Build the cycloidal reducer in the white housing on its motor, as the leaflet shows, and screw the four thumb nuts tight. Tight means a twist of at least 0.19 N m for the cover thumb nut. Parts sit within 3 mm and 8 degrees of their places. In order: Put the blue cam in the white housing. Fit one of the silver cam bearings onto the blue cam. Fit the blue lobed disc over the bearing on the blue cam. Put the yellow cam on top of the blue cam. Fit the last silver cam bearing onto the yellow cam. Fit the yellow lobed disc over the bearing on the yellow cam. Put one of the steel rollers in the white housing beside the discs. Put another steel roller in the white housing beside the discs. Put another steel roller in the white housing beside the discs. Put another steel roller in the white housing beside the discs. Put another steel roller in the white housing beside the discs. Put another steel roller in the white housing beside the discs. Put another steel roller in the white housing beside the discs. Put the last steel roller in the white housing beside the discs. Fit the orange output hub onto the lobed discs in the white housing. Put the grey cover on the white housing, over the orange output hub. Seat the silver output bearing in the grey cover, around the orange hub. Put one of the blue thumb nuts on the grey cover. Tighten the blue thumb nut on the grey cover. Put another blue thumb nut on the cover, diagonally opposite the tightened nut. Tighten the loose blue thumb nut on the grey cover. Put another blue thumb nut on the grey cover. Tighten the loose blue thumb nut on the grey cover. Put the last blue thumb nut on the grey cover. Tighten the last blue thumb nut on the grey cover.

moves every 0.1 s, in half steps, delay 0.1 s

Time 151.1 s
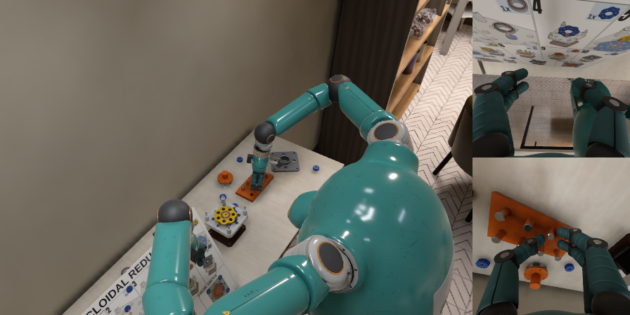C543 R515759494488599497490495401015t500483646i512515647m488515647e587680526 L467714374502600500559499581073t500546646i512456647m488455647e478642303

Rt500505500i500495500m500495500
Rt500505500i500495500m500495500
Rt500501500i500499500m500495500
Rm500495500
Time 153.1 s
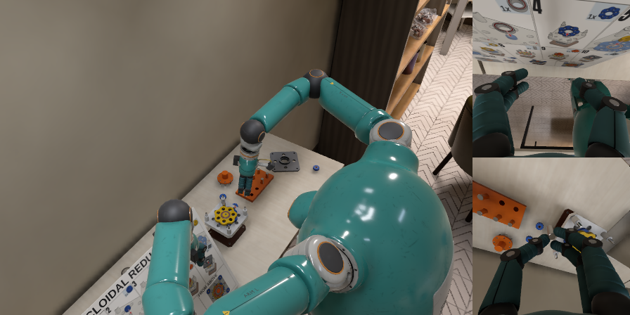C543 R501731460488599497490496401002t500490646i512512647m488505646e557667513 L467714374502600500559499581073t500546646i512456647m488455647e478642303

R478512448
R490528478
R500524496
R500508500498498501500
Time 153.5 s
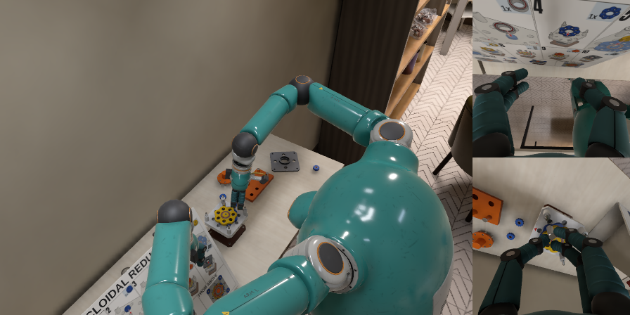C543 R497733450489599497490496401002t500490646i512512647m488505646e551669509 L467714374502600500559499581073t500546646i512456647m488455647e478642303

hold
hold
hold
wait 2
R501500502495500498500i500493497
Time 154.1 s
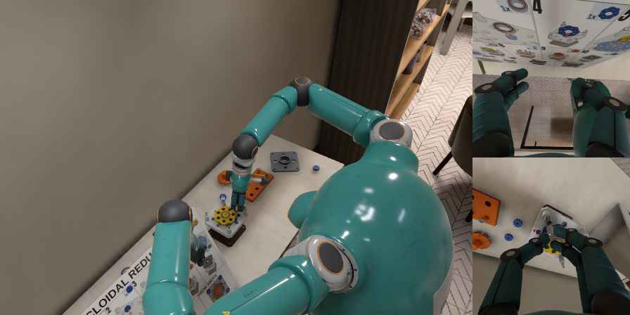C543 R497734450488599496491495401002t500490646i512512647m488505646e552670509 L467714374502600500559499581073t500546646i512456647m488455647e478642303

R498502505486500496500
R497502506486500496500
hold
R500502500
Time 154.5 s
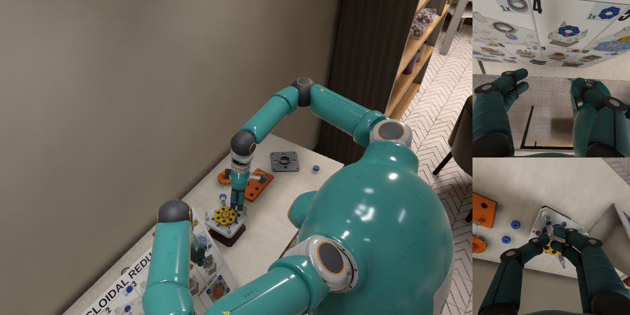C543 R497735451490599489490488401002t500489646i512511647m488505646e554672511 L467714375502600500559499581073t500546646i512456647m488455647e478642303

R500504500
R500506500
R500508500
R500510500
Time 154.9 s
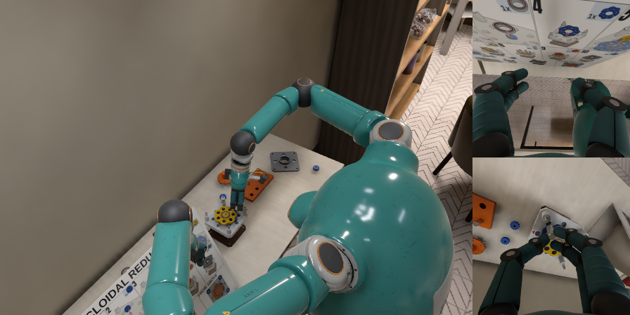C543 R497736451490599489490488401002t500489646i512511647m488505646e554673511 L467714374502600500559499581073t500546646i512456647m488455647e478642303

R500508500
R500508500
R500508500
R500510500
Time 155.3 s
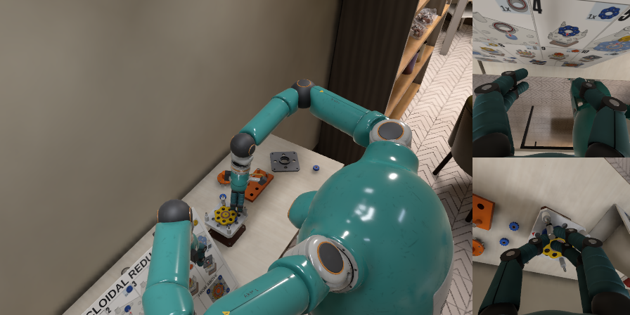C543 R497738451490599489490488401002t500489646i512511647m488505646e554674511 L467714374502600500559499581073t500546646i512456647m488455647e478642303

R499508498
R497508499
R498508501
R500508500
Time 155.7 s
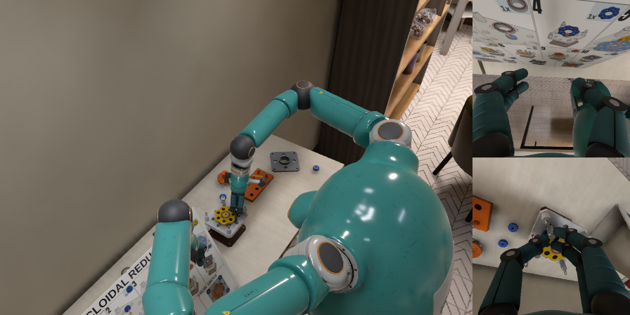C543 R497740451490599489490488401002t500489646i512511647m488505646e554675511 L467714374502600500559499581073t500546646i512456647m488455647e478642303

R500506500
hold
R500502500
hold
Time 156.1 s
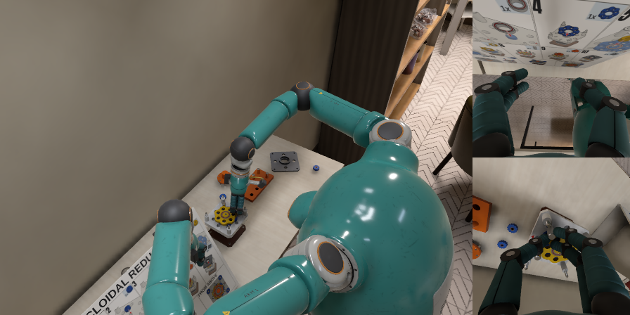C543 R497741451490599489490488401002t500489646i512511647m488505646e554676511 L467714374502600500559499581073t500546646i512456647m488455647e478642303

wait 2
Rt500502499i500497499
Rt500501500i500499500
Rt500498500i500501500m500502500
Rt500497500i500503500m500503500
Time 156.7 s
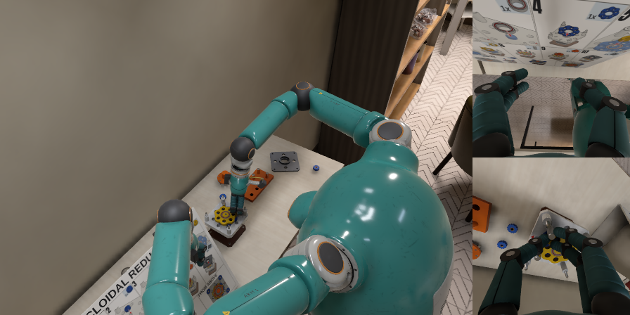C543 R497741451490599489490488401003t500489646i512512647m488505646e554676511 L467714374502600500559499581073t500546646i512456647m488455647e478642303

Rt500496499i500504499m500505500
Rt500495499i500505499m500508500
Rt500497500i500502500m500507501
hold
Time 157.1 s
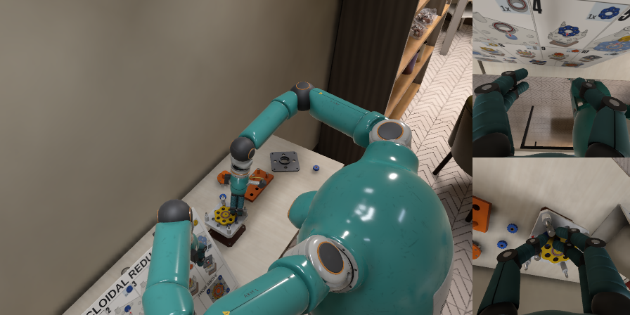C543 R497741451490599489490488401010t500485645i512515647m488510646e554676511 L467714374502600500559499581073t500546646i512456647m488455647e478642303

Ri500499500
hold
Rm500501500
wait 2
R501474506t500495500i500504500m500505500
R503454514500504500500
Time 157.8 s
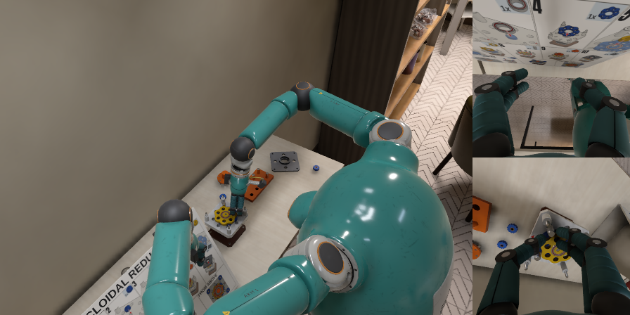C543 R497740451490599489490488401015t500483646i512516647m488515647e554675511 L467714374502600500559499581073t500546646i512456647m488455647e478642303

R506462535500520500500t500496500
R509484552502538499500e534480524
R509500557503554501500e534486524
R507506553503562501500
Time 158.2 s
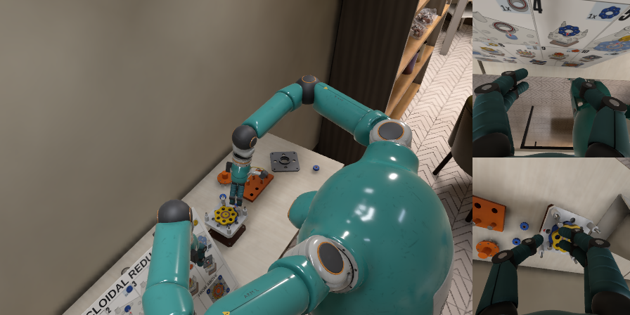C543 R498734458489599491476488404023t500479646i512519647m488520647e559671514 L467714374502600500559499581073t500546646i512456647m488455647e478642303

R508512551502566499500
R508512551504566500500
R508514551503566498500
R505514550503566498500
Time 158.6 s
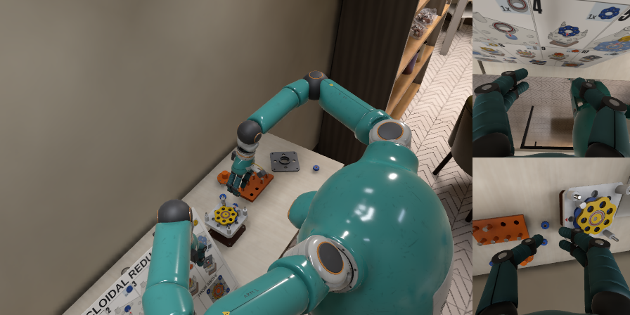C543 R500736470485599499434490426024t500479646i512520647m488520647e565671518 L467714374502600500559499581073t500546646i512456647m488455647e478642303

R505514550503566498500
R507516549503566498500
R507516549501566497500e512500505
R505518550501562497500
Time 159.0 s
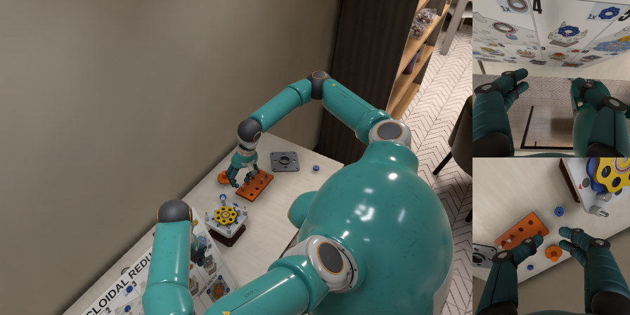C543 R502739482489599509404492473024t500479646i512520647m488520647e568672520 L467714374502600500559499581073t500546646i512456647m488455647e478642303

R504526548501554497500
R506536543501542497500
R504538528502524499500
R501534513
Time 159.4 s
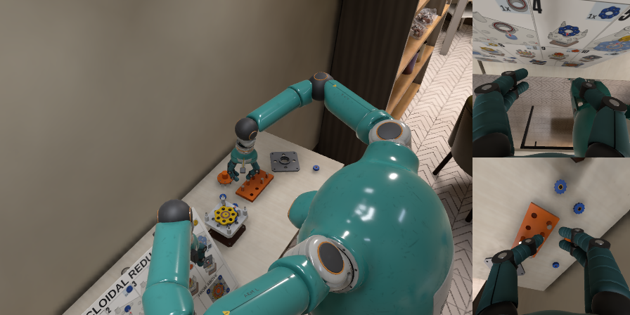C543 R503745492495599512401494509024t500479646i512520647m488520647e570675521 L467714374502600500559499581073t500546646i512456647m488455647e478642303

R500522504
hold
hold
hold
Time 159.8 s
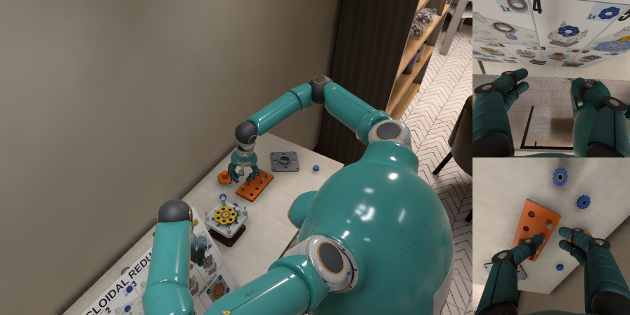C543 R503749493495599513401493510024t500479646i512520647m488520647e570677521 L467714374502600500559499581073t500546646i512456647m488455647e478642303

hold
R500520500
R501540502
R501544502
R499534503
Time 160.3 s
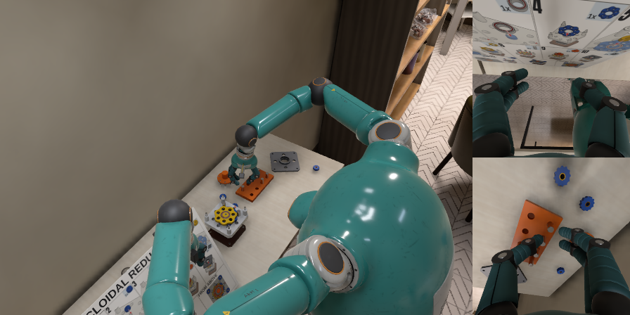C543 R504755493495599513401494510024t500479646i512520647m488520647e570680520 L467714374502600500559499581073t500546646i512456647m488455647e478642303

R501520502
hold
hold
Rt500505500i500495500m500496500
Rt500506500m500495500
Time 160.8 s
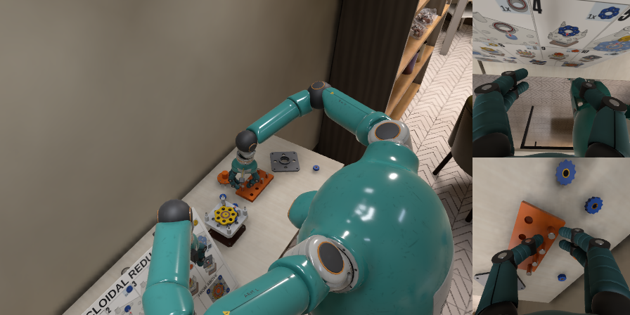C543 R503758494495599513401493510024t500479646i512520647m488520647e570682520 L467714374502600500559499581073t500546646i512456647m488455647e478642303

Ri500495500m500495500
Rt500506500i500494500m500495500
Rt500506500i500494500m500495500
Rt500506500i500494500m500495500
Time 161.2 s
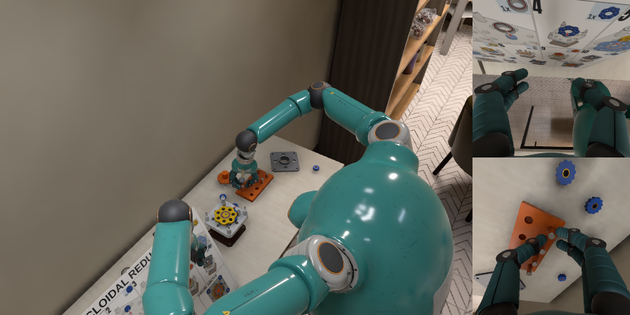C543 R504758494495599513401493510012t500485646i512514647m488515647e570682520 L467714374502600500559499581073t500546646i512456647m488455647e478642303

Rt500506500i500497500m500495500
Rt500500499i500499499m500495500
Rm500495500
Rt500503499i500496499m500499500
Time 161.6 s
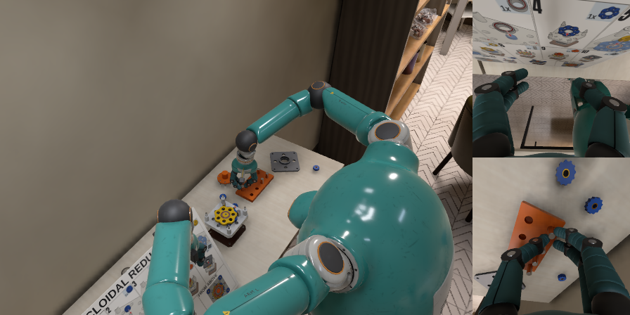C543 R504758494495599513401493510004t500489646i512512648m488508647e570682520 L467714374502600500559499581073t500546646i512456647m488455647e478642303

Rt500507498i500495499m500498499
Rt500508498i500495499
R502498499i500494498
R502484499t500505498i500493497m500499499
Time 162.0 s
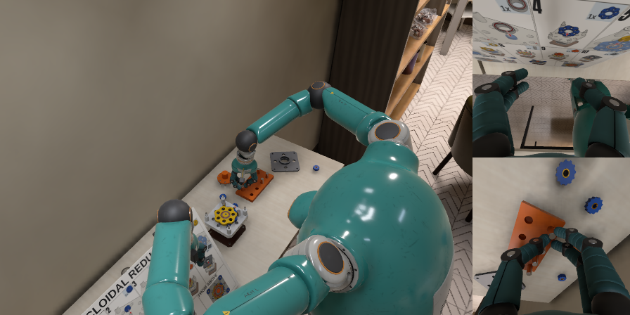C543 R504758494495599513401493510001t500491646i512513648m488506646e570682520 L467714374502600500559499581073t500546646i512456647m488455647e478642303

R499466498
R497444490
R495430475e490458499
R489432449
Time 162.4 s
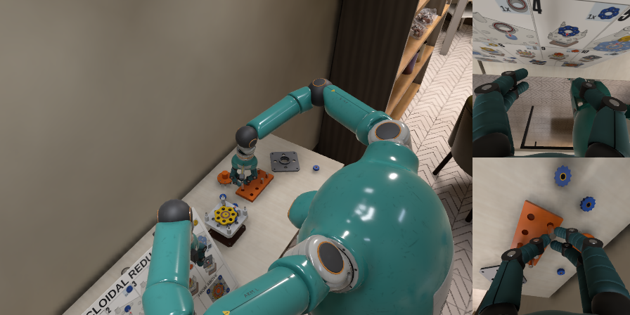C543 R503749492494599513401493510001t500491646i512512648m488505645e569676520 L467714375502600500559499581073t500546646i512456647m488455647e478642303

R482444423
R478456409
R478464404
R477470403
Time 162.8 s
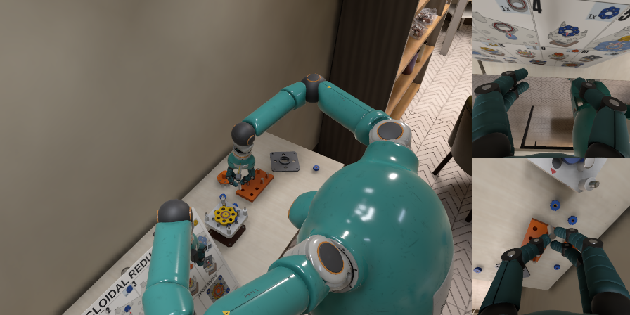C543 R499738475494599513401493510001t500491646i512512648m488505645e557672514 L467714374502600500559499581073t500546646i512456647m488455647e478642303

R475470404
R475472404499498498500e436482440
R477474403
R478484409500500500500
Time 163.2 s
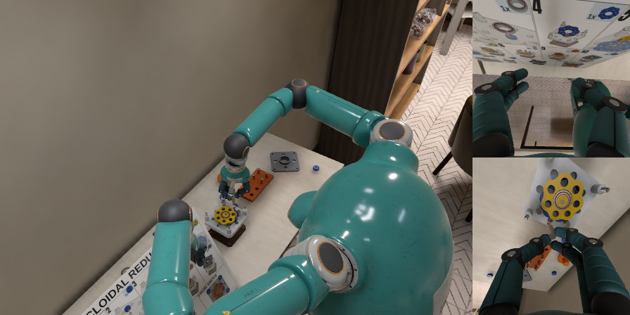C543 R494731454495599513401494510001t500491646i512512648m488505645e543668501 L467714375502600500559499581073t500546646i512456647m488455647e478642303

R482498420
R488516450
R494528478
R498522497
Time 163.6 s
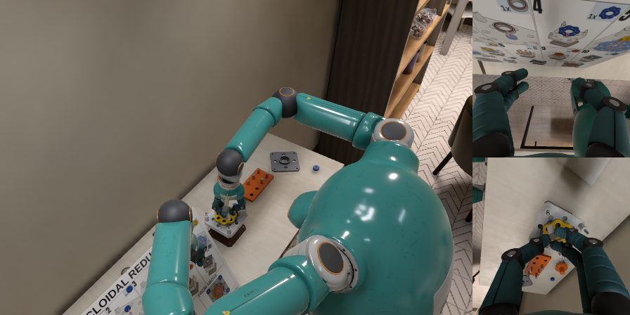C543 R490732439495599513401494510001t500491646i512512648m488505645e536670492 L467714374502600500559499581073t500546646i512456647m488455647e478642303

R500508500
hold
hold
hold
hold
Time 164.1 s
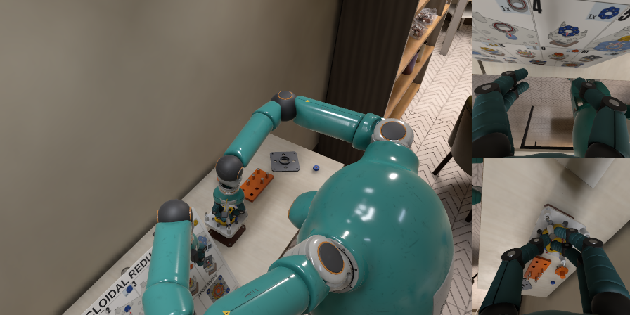C543 R490734439495599513401493510001t500491646i512512648m488505645e536671492 L467714374502600500559499581073t500546646i512456647m488455647e478642303

hold
R502500499498500505500
R503502501496500514500
R503502501494500515500
R503502501
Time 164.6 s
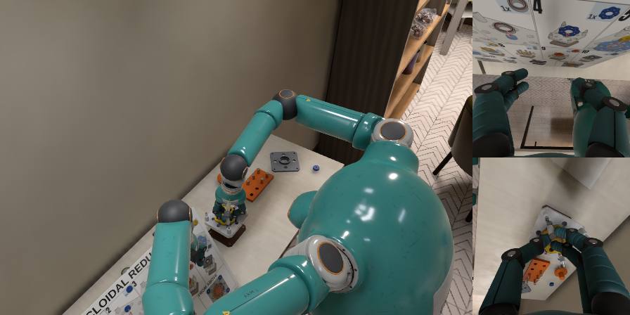C543 R490734439487599510401486510001t500491646i512512648m488505645e539672495 L467714374502600500559499581073t500546646i512456647m488455647e478642303

hold
R500504500
R500506500
R500508500
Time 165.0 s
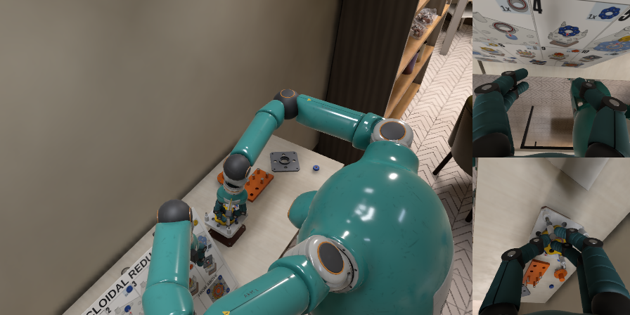C543 R490735439487599510402486510001t500491646i512512648m488505645e539672495 L467714374502600500559499581073t500546646i512456647m488455647e478642303

R500508500
R500508500
R500508500
R500510500
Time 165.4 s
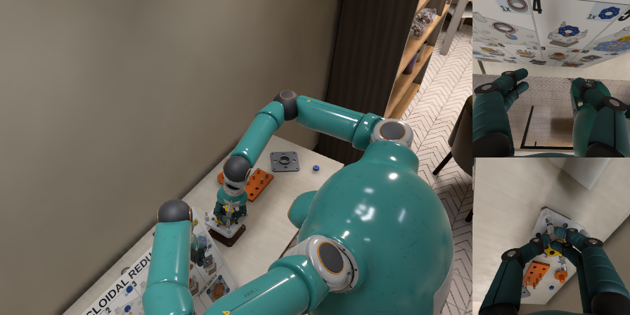C543 R490737439487599510402486510001t500491646i512512648m488505645e539673495 L467714374502600500559499581073t500546646i512456647m488455647e478642303

R500510500
R498508501
R499508503t500504499i500492497
R501510502
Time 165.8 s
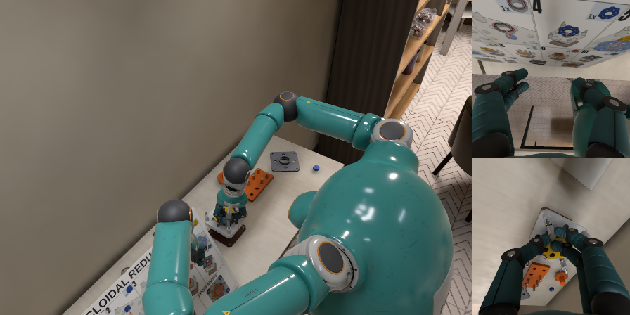C543 R490739439487599510402486510001t500491646i512512648m488505645e539675495 L467714374502600500559499581073t500546646i512456647m488455647e478642303

R500508500
R500506500
hold
hold
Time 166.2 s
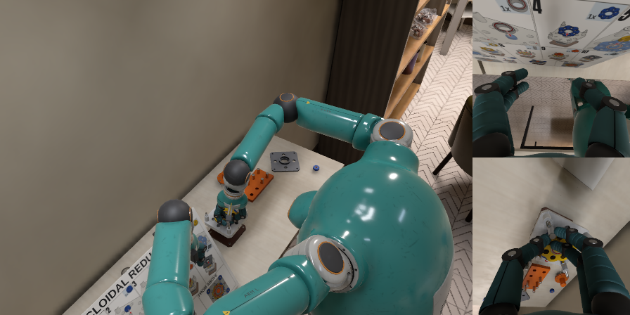C543 R490740439487599510402486510001t500491646i512512648m488505645e539675495 L467714374502600500559499581073t500546646i512456647m488455647e478642303

hold
Rt500503499i500494498
Rt500501499i500498499
Rt500499500i500501500m500501500
Rt500497500i500502500m500503500
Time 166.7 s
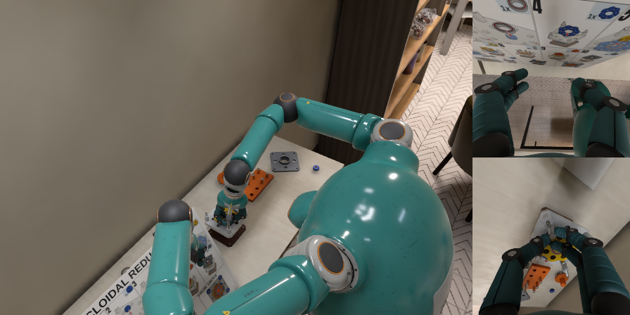C543 R490740439487599510402486510001t500491646i512513648m488505645e539675495 L467714374502600500559499581073t500546646i512456647m488455647e478642303

Rt500496500i500503500m500504500
Rt500495500i500504499m500505500
Rt500492500i500504499m500507501
Rt500492500i500500499
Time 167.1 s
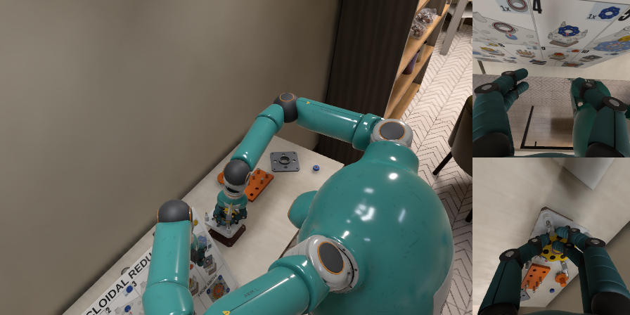C543 R490740439487599510402486510008t500488645i512517647m488509645e539675495 L467714374502600500559499581073t500546646i512456647m488455647e478642303

Rm500505501
Rt500499500
Rt500502500
Ri500499500
